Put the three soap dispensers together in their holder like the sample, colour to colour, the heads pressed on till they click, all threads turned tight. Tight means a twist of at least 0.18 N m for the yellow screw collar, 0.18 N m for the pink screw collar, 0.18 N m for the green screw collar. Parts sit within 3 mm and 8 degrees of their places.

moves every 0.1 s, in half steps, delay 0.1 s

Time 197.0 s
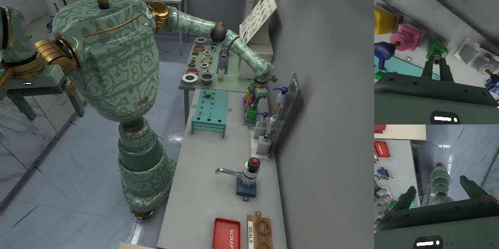C546 R418592348500600500400500492110e352568342 L589691467501600498512498401017e538612516

hold
L498500501500500500511
hold
hold
hold
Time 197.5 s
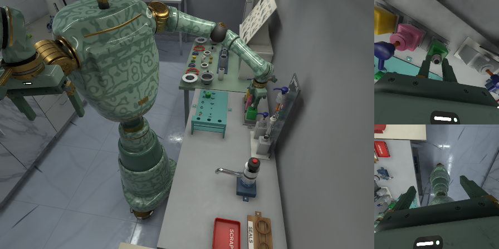C546 R418592348500600500400500492110e352568342 L588691467501600498512498401028e538612516

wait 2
L500486500
L497472499
L477462497500496500500
L452462494500490500500
L428492492500480500500
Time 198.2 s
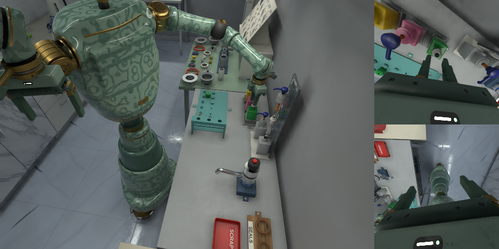C546 R418592348500600500400500492110e352568342 L585685467501600498514498401028e539610519

L412528490500472500489
L409548489501466502500
L413556491499462503500
L415562490498460501500
L418566491500460500500e493522497
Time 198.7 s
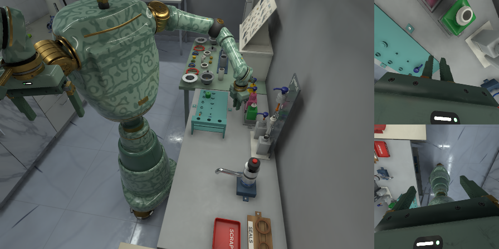C546 R418592348500600500400500492110e352568342 L562695464501600499543498410017e536611527

L426564493500464500500
L440558494499468498500
L457546495498478501500
L477530497498488501500
L490516499500494500500
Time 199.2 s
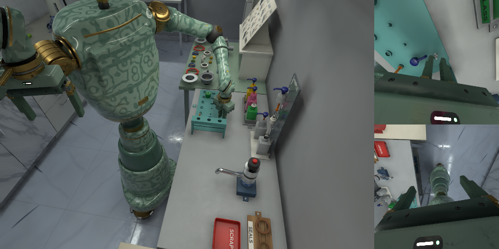C546 R418592348500600500400500492110e352568342 L546710462501600498567498425017e534618525

hold
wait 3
L501498502
L503498501
L503498501
hold
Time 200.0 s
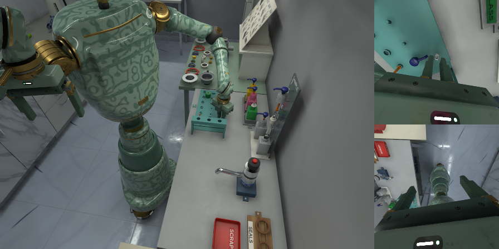C546 R418592348500600500400500492110e352568342 L545711462501600499568498427017e534619525

hold
L500506500
L500514500
L500518500
L500518500
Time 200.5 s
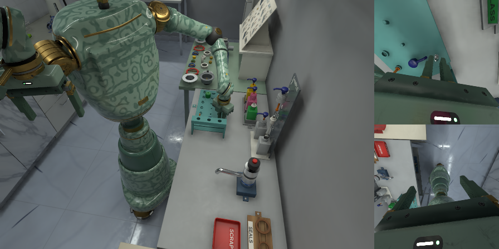C546 R418592348500600500400500492110e352568342 L545713462501600499568498427017e533620524

L498512501
hold
hold
L500500500500500500492
hold
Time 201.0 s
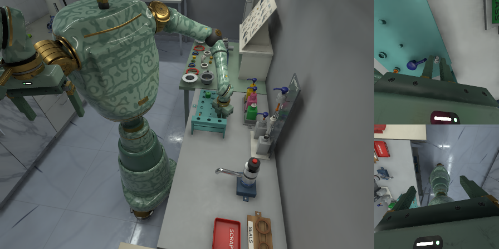C546 R418592348500600500400500492110e352568342 L545715462501600499568498427016e533621523

hold
hold
L500498500500500500497
L500498500500500500506
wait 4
L500488500
L503472501
L513448502
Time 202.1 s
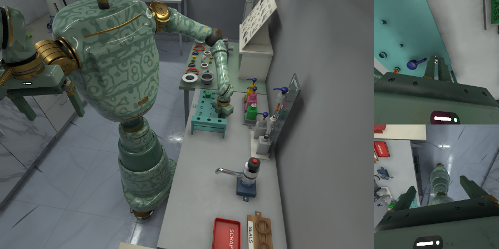C546 R418592348500600500400500492110e352568342 L545714462501600499568498427010e533621523

L527430502
L548424506
L566428509
L578436509
L582444509
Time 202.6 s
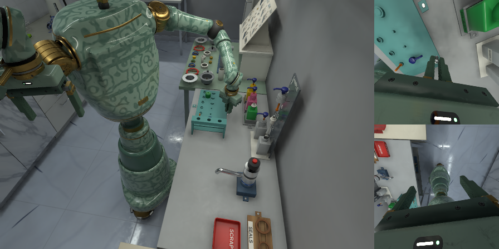C546 R418592348500600500400500492110e352568342 L556696463501600499568498426010e535612528

L590448509
L591454511
L588464510
L579474511
L555488507
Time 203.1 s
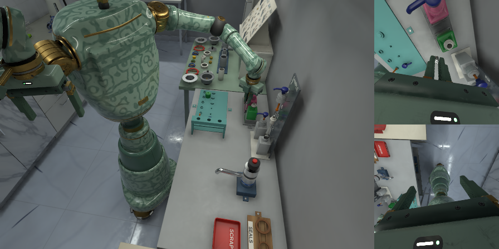C546 R418592348500600500400500492110e352568342 L580683466501600499568499426010e538608523

L533500504499500498500
L515504502
hold
hold
hold
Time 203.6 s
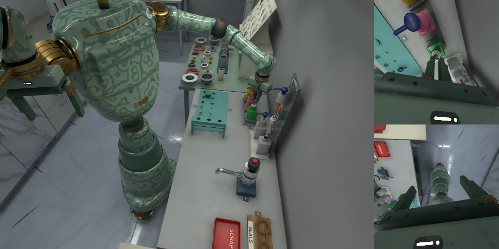C546 R418592348500600500400500492110e352568342 L589682467501600498568498426010e539608519

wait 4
L497504499
L496512500
L498524501
L498532501
L498524501
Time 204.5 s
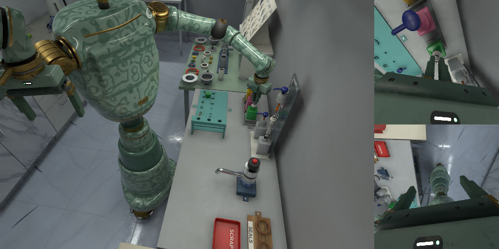C546 R418592348500600500400500492110e352568342 L589685467501600498568498426011e539609518

hold
hold
hold
L498498501500500500511
hold
hold
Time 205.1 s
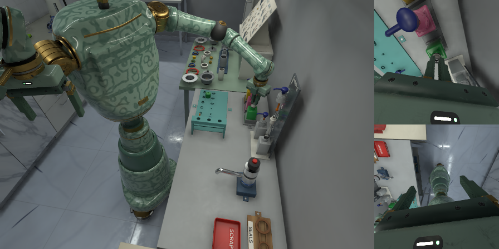C546 R418592348500600500400500492110e352568342 L588688467501600498568498426010e539611518

L500500500
hold
hold
L491488501
L479480501500502500500
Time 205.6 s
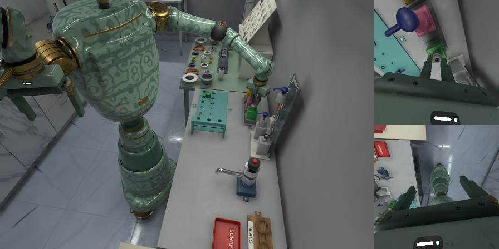C546 R418592348500600500400500492110e352568342 L588688467501600498568498426021e539611518

L449486505500504500500
L417500505500506500497
L398512505500510500497
L393518504501512502500e489492539
L391524505501514502500
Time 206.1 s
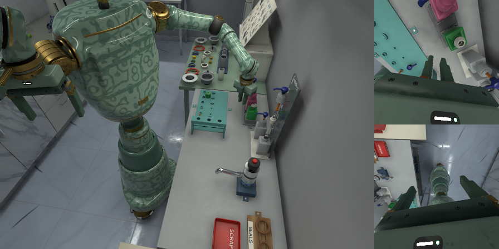C546 R418592348500600500400500492110e352568342 L569687468502600498563498422018e536608529

L392526506501518502500
L392528506499518503500
L391530505498518501500
L394532505500516500500
L395534504500514500500
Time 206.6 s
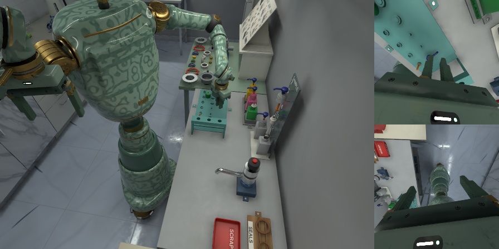C546 R418592348500600500400500492110e352568342 L539695469502600498549498413018e533609536

L400536504500510500500
L411536504501508502500
L438530502501506502500
L464522503500504500500
L484512500
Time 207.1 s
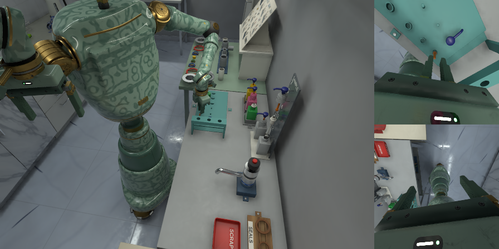C546 R418592348500600500400500492110e352568342 L516704470501600498542498409018e530617535

hold
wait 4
L501498502
hold
hold
L500500500
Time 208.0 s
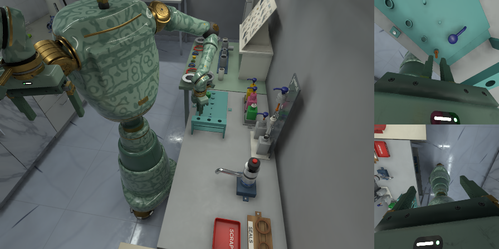C546 R418592348500600500400500492110e352568342 L515705470501600498542498409018e530618535

hold
L500502500500502500500
L501506502500512500500
L499512503500520500500
L498518501500514500500
L498522501
L498526501
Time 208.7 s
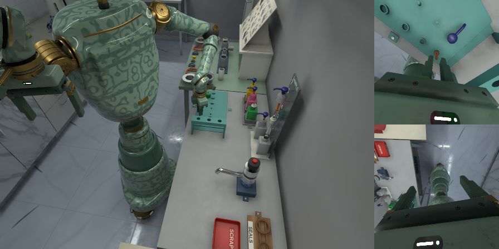C546 R418592348500600500400500492110e352568342 L515707470501600498533498406018e530619534

L500526500
L501518502
hold
L500500500
L500498500500500500482
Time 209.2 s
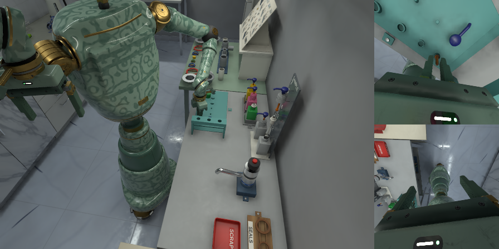C546 R418592348500600500400500492110e352568342 L515713470501600498532498405018e529622533

hold
hold
L500500500
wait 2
L500486500
L504470500
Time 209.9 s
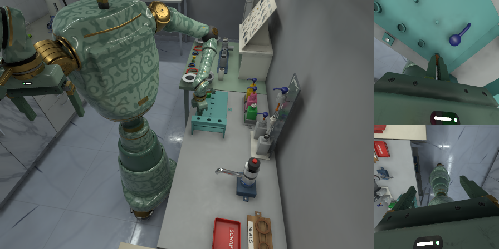C546 R418592348500600500400500492110e352568342 L515713470501600498532498405006e529622533

L525456499e511468507
L550446498
L572444496
L586450495
L593454496
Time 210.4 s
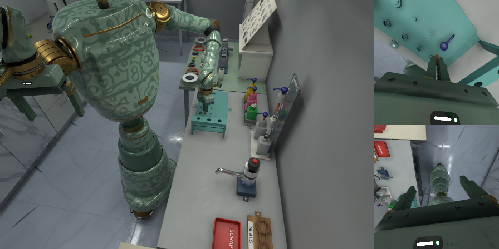C546 R418592348500600500400500492110e352568342 L525701470501600498532498405006e531613536

L596458496
L597460495500500500500
L595462495
L596464496500500500500
L597464495
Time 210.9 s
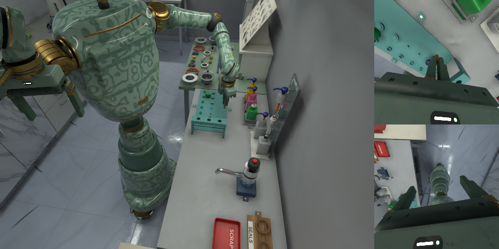C546 R418592348500600500400500492110e352568342 L552689469501600498532498405006e534607535

L599466494
L597470495
L593476496
L584482496
L562492498
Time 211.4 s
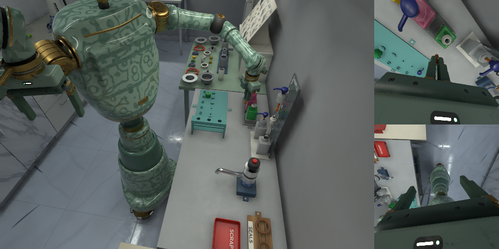C546 R418592348500600500400500492110e352568342 L579681468500600498532498405006e538606526

L537500499
L514502501
L503500501
hold
hold
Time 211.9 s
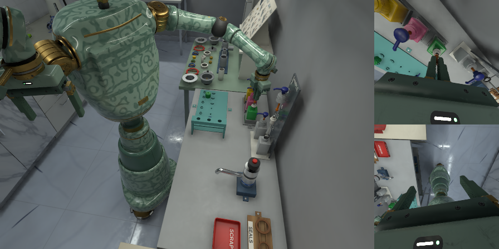C546 R418592348500600500400500492110e352568342 L589680467501600498532498405006e539607520

L500506500
L500512500
L500518500
L500522500
L499520498
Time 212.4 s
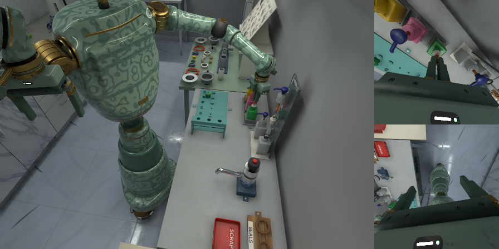C546 R418592348500600500400500492110e352568342 L589683467501600498532498405006e539608519

L498516501
L498516501
hold
hold
hold
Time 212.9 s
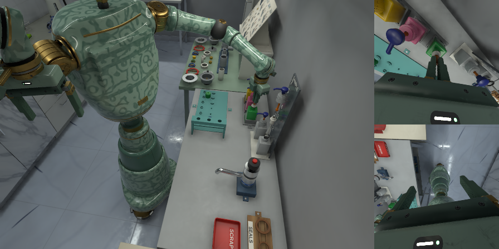C546 R418592348500600500400500492110e352568342 L589685467502600498532498405006e539609518

L498506501
L498500501501500502513
hold
hold
hold
hold
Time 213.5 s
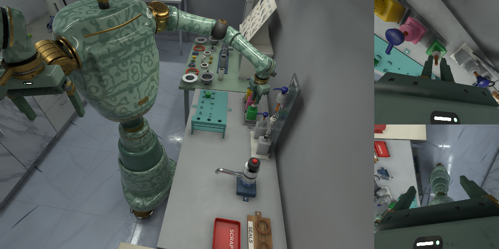C546 R418592348500600500400500492110e352568342 L589685467501600498532498405019e539609518

hold
L501498502
hold
hold
hold
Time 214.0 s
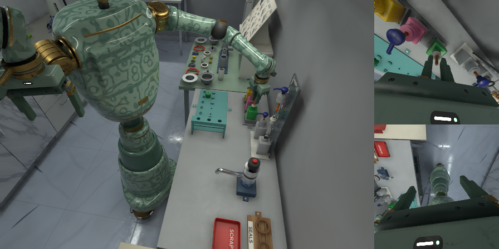C546 R418592348500600500400500492110e352568342 L589685467501600498532498405019e539609518

hold
L500486500
L498468501
L493444504500498500500
L486432511500494500500e502462534
L462464537500488500500
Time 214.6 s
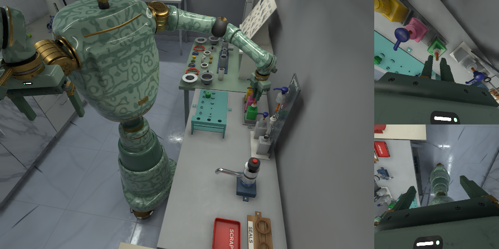C546 R418592348500600500400500492110e352568342 L588678467501600498533498406019e539606521

L436508564500484500526
L426532575498478501500
L425538573499474503500
L425542570499470503500
L425544570501468502500
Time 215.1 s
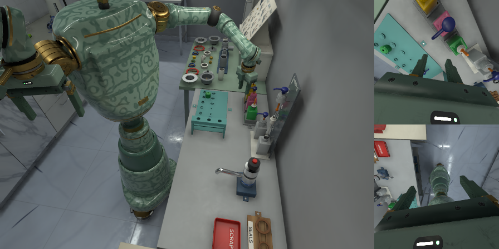C546 R418592348500600500400500492110e352569342 L572678483502600498549498413045e532600541

L426544572501468502500
L428544571498468501500
L430546570500468500500
L431548567500470500500
L431548567500472500500
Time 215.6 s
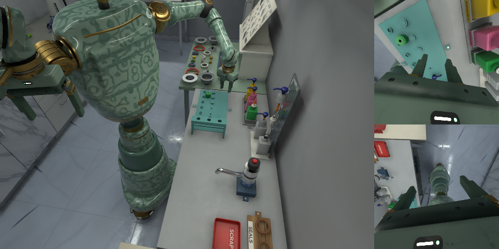C546 R418592348500600500400500492110e352569342 L552691502501600498573498432045e522596556

L432548566500472500500
L436550561498476501500
L442548555500482500500
L461536540500488500500
L478524522500494500500
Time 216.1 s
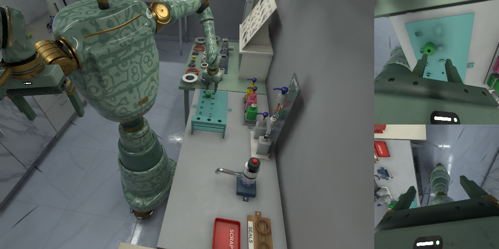C546 R418592348500600500400500492110e352569342 L534705519501600498587498451045e517593562

L489512509
L497504502501498502500
hold
hold
L503506501
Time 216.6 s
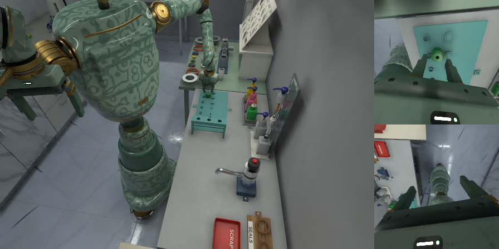C546 R418592348500600500400500492110e352569342 L531709522501600498589499455045e517593561

L505514501
L503516501
L500516500
L500522500
L500526500
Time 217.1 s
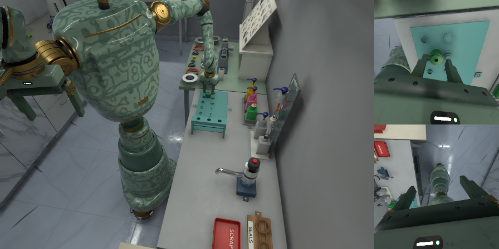C546 R418592348500600500400500492110e352569342 L532712522501600498589499455045e518596560

L499518503
hold
hold
L500498500499500498479
hold
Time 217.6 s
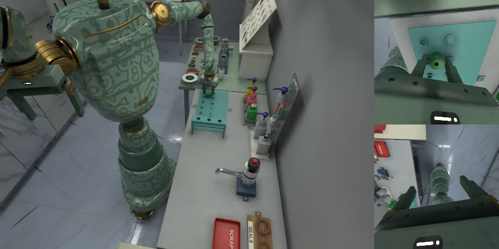C546 R418592348500600500400500492110e352569342 L532716522500600498589499455045e519599559

L500500500
hold
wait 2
L500488500
L501470497
L510448489
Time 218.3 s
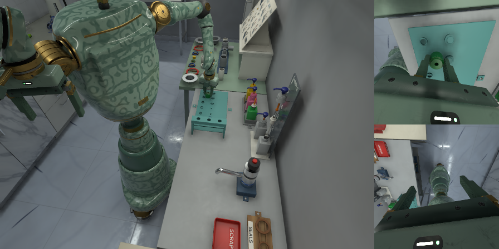C546 R418592348500600500400500492110e352569342 L532715522501600498589498455033e519598559

L520434479
L537430461501496502500
L553434448501494502500
L560440441500494500500
L563444437500494500500
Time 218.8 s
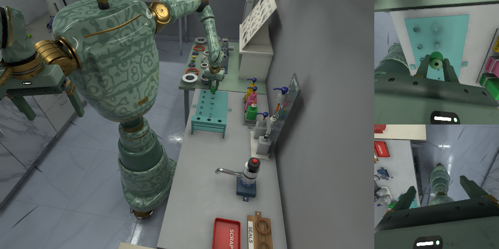C546 R418592348500600500400500492110e352569342 L540698514501600498590499457033e517591562

L563446437500490500500
L563448437500488500500
L565450438500488500500e532512464
L567450437499486498500e536512455
L566450435499486498500
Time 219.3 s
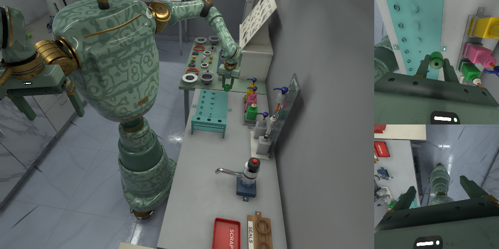C546 R418592348500600500400500492110e352568342 L557683497500600499594499465033e524595554

L564454436500484500500
L566454435500484500500
L568454434499486498500
L568456434499488498500
L564464436499488498500
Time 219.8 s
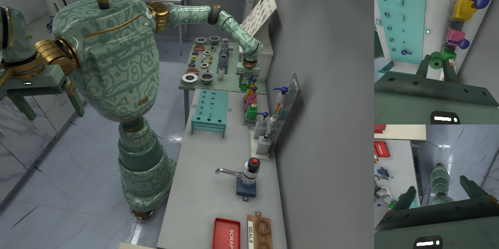C546 R418592348500600500400500492110e352568342 L576670479500600498598499479033e534599538

L551500449501490497500
L536536467501492497500
L519566484499494498500
L505580497499496498500
L500564504502496499500
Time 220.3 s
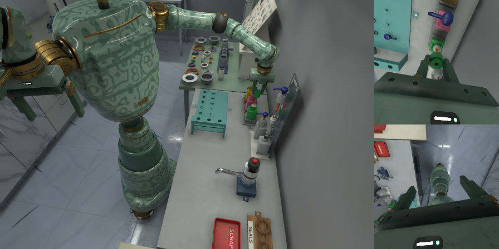C546 R418592348500600500400500492110e352568342 L588671467500600498599499488033e540604521

L499540503
L498518501499500498500
hold
L499500503
hold
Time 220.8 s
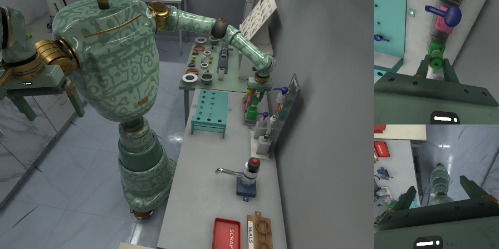C546 R418592348500600500400500492110e352568342 L589683467501600498599499490033e539608519

hold
L498500501
L499500503
L500504504
L499506503
L500506500
